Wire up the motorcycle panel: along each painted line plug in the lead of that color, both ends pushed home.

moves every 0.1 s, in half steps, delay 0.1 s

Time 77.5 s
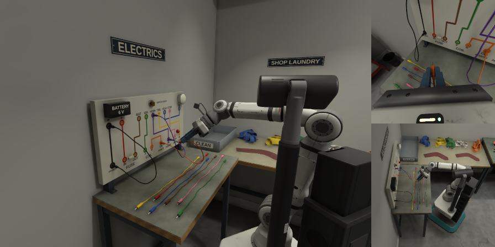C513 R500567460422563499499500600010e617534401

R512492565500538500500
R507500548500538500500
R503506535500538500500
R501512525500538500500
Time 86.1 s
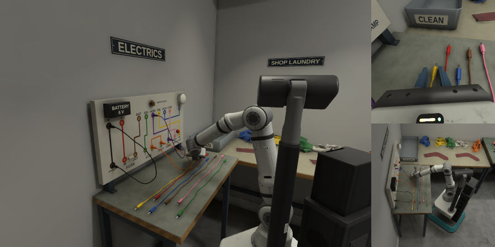C513 R524620530517563576598500478027e575534435

hold
R500504500
hold
hold
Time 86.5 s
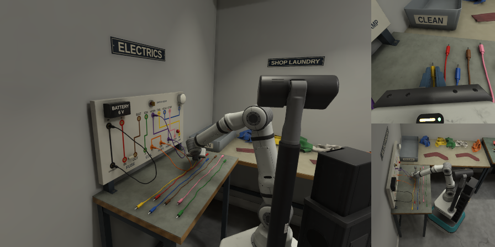C513 R524620530517563576598500478010e575534435

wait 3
R505486497498498500500
R516470493498494500500
R538462483500482500500
R554468476500470500500
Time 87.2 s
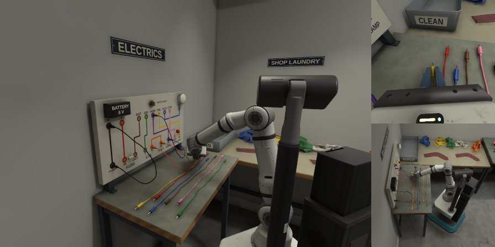C513 R527616529515563576598500481010e582532430

R558470475500464500500
R551470479500464500500
R539462487500464500500
R527452497500464500500
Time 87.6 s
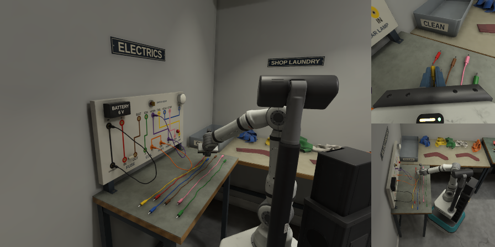C513 R538609524494563577600500507010e598530416

R511448506500466500500
R497448516500470498500
R486452522500470498500
R478458528500470500500
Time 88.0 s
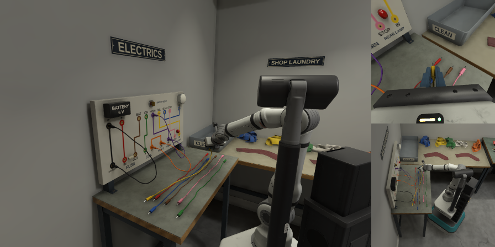C513 R539599526476563574595500531010e602531410

R473464533500470500500
R464472538500468498500
R457478541500466498500
R452486548502464500500
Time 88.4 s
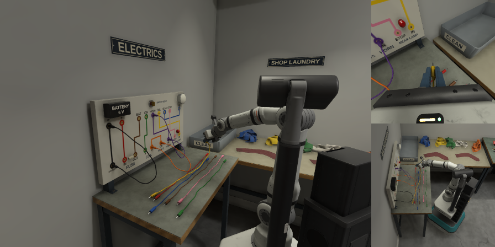C513 R533592533461564566586500551010e597530416

R447494553502462502500
R442500558502462500500
R440506560500462500500
R437512561500464500500
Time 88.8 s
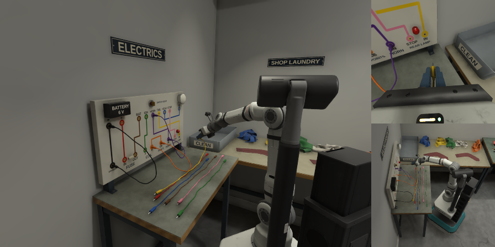C513 R522591545444563554569500572010e590532433

R437516563500466500500
R445514554502474500500
R456510540502484502500
R469504523502492502500
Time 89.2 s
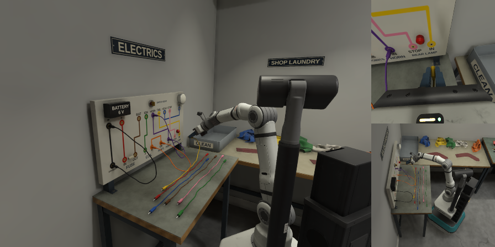C513 R509594557434563540552500585010e583537451

R479502512500496500500
hold
hold
hold
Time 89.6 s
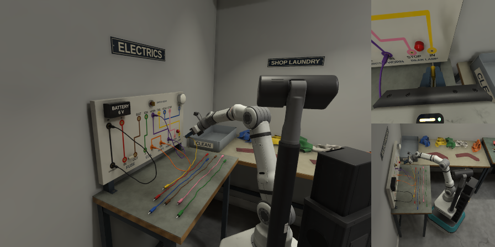C513 R506594560433563538549500587010e581538453

R500500500
R498498502
R486490508
R475482515502500502500
R470484517
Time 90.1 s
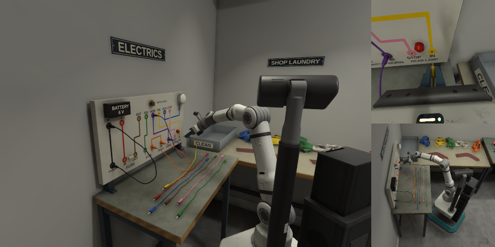C513 R504593561433563539550500587010e580539455

R475490513
R480496510
R482500511
R482500511
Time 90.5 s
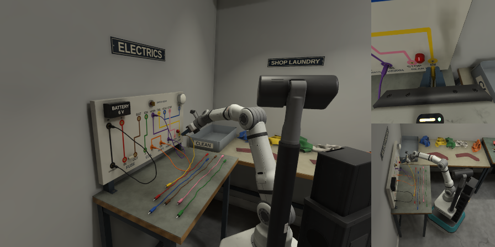C513 R499591564432562539550500587010e578540457

R479500512
R477502512
R477502512
R479502512
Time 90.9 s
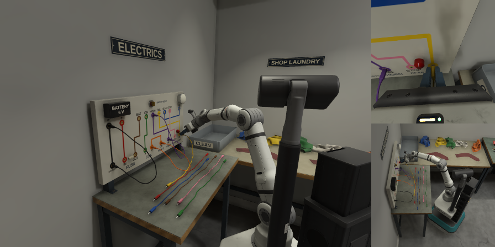C513 R496591565433563538550500587010e576542460

R484502509
hold
hold
R491502504502500502510
R498502500
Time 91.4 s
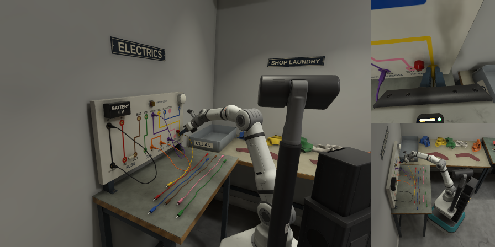C513 R496591566433564538549500587010e575542461

R500502500
R507496497
R516486489
R531474476500498502500
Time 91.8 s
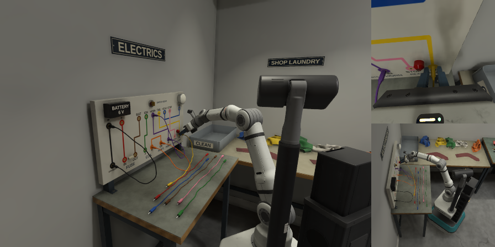C513 R496591565432563538549500587020e577541459

R552462453500490500500
R568456434500484500500
R573456420500478500500
R570460414500476498500
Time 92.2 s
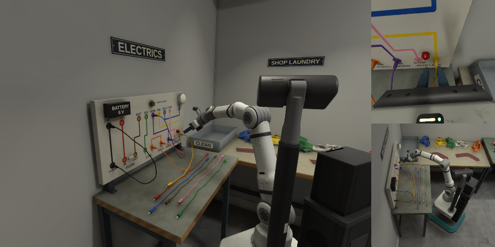C513 R507583554429562533542500591020e585535447

R567468409498472498500
R564470402498470498500
R560476400498470498500
R553480394500468498500
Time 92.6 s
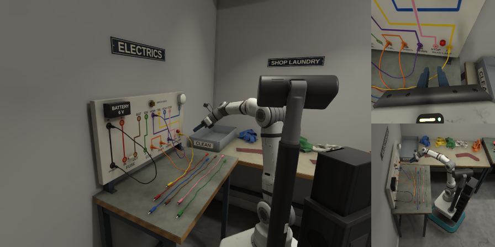C513 R521576535424563519524500597020e592531433

R546488389500466500500
R537496383498464500500
R525506381498464498500
R513514380498464498500
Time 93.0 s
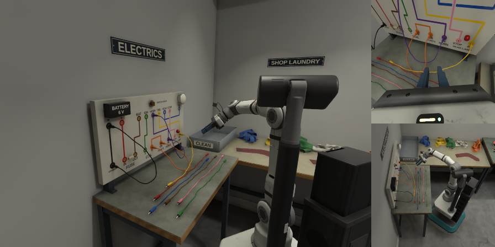C513 R530574511422563500500499600020e596530419

R501524380498464500500
R490530382498464500500
R479536386500464500500
R473542389500464498500
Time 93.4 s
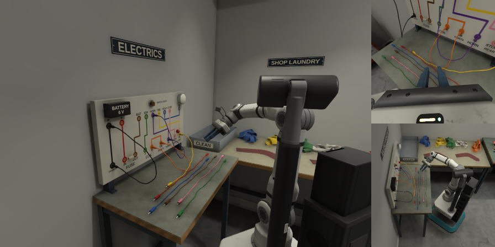C513 R529579486425563481475500597020e599531408

R466548393498466498500
R458552400498466500500
R451554405500466500500
R446556412500466500500
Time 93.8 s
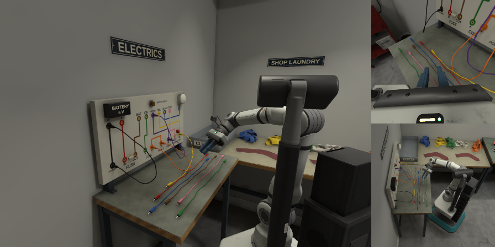C513 R522589465432563463452500588020e603531406

R440558419498466500500
R431560434498464500500
R421560456500462500500
R414556483500462500500
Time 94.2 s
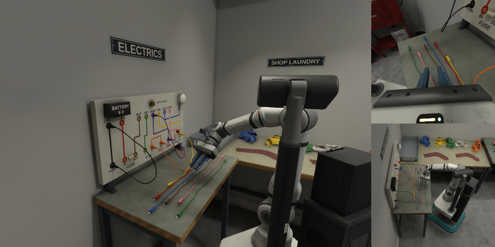C513 R508601449443563447431500573020e597530418

R412556513500472500500
R418554535500482500500
R435536538
R456516528500498500500
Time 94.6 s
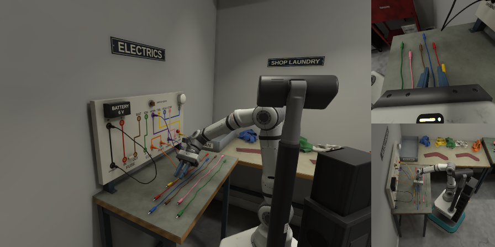C513 R491612452454563437419500559020e578533435

R479502514
hold
hold
R500500500
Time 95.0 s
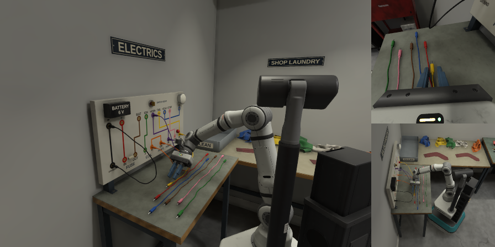C513 R487613455454563437419500559020e576534437

R498502498
R488512488
R480520478500498500500
R483524482
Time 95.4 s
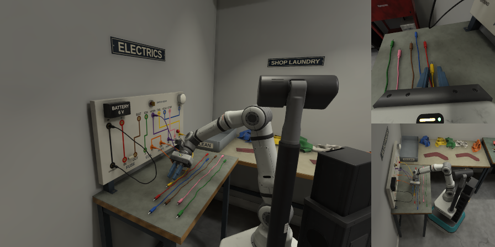C513 R486615454454563437419500559020e574534437

R491522494
R493514503
R489508506
R491504506
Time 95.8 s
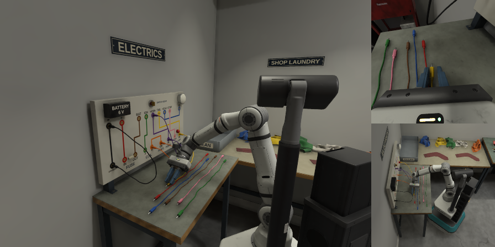C513 R483619452455563437419500558021e572535438

R493508505
hold
R498508502
hold
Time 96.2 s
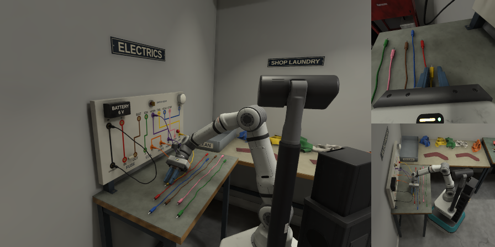C513 R482619453455562436419500558021e571536439

hold
hold
R501504506
R502502509
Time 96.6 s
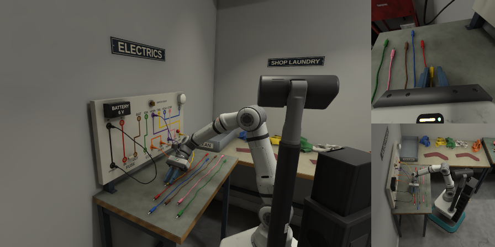C513 R482619453455562436419501558021e571536439

hold
hold
hold
R502502502502500500479
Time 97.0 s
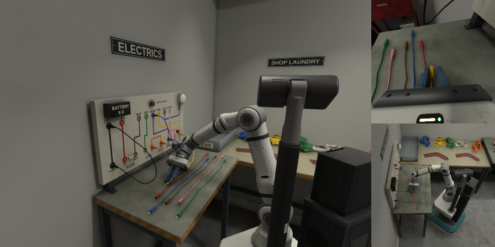C513 R483619454455562436419500558021e571536439

hold
hold
hold
hold
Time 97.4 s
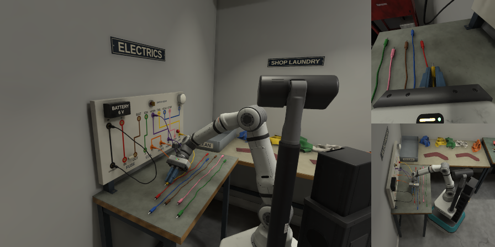C513 R483619454455562437419500558011e571536439

hold
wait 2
R513490494500502498500
R527476485500506498500
R549460479502518500500
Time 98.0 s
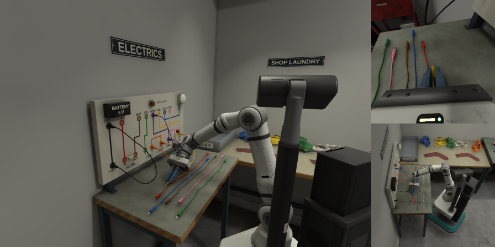C513 R485616452454563438420500560010e575534436

R563454478502530500500
R568452487500536500500
R560452497498536500500
R553444510500536500500
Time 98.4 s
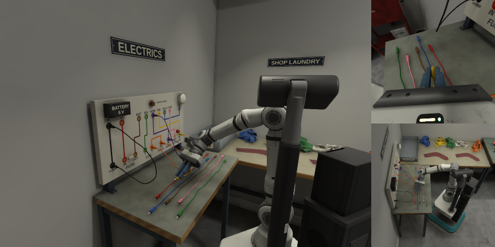C513 R498607450440563451437500577010e594530420

R549430520500536500500
R543418533500536500500
R536414544500538500500
R533410551500536500500
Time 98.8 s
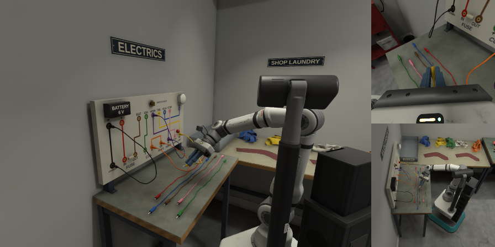C513 R508590456429563469460500592010e607532404

R528410556500536500500
R520410563500536500500
R516412566500536500500
R509414571500536500500
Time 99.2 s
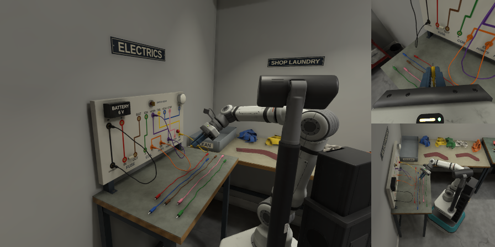C513 R513571469423563488485500599010e609533398

R502416576500536500500
R491420578500536500500
R476428579500536500500
R458442579502538502500
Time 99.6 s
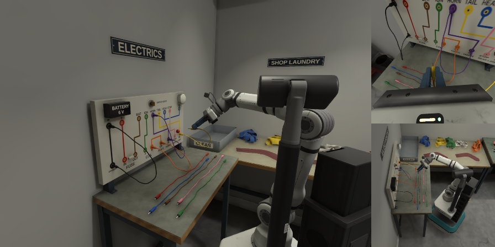C513 R511554485423564509511500599010e606532403

R440454576502538502500
R425470569502536502500
R412484562500532500500
R405496557500528500500
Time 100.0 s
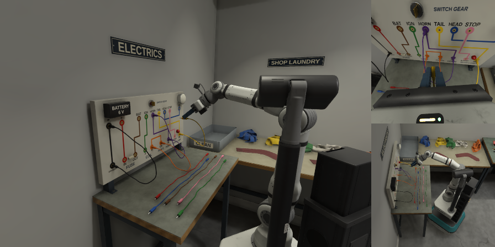C513 R497547501428564528537500593010e599530415

R407504551500526502500
R423508540502518502500
R444506528502510502500
R466504518
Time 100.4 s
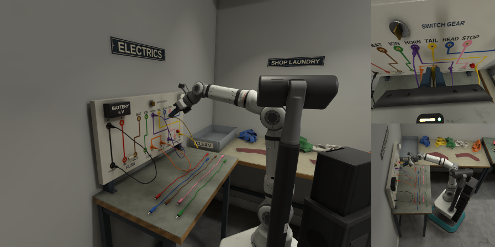C513 R480548510432563538549500587010e588531426

R480502510500502500500
hold
hold
R500500500
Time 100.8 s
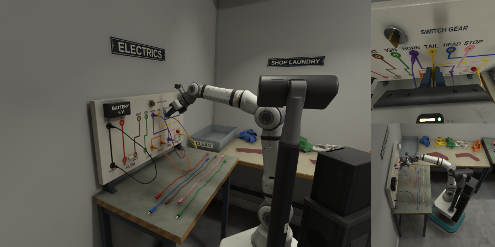C513 R478549511433563539550500587010e585531428

R500500500
hold
hold
R486490509501500504500
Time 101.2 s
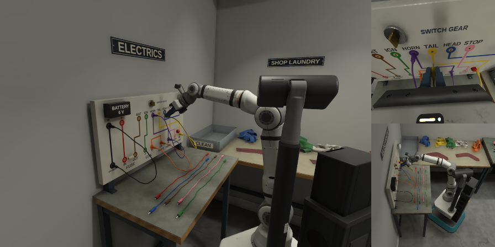C513 R478549511433563539550500587010e585531428

R472482517503500507500
R470486519503500505500
R477494514
R480498510
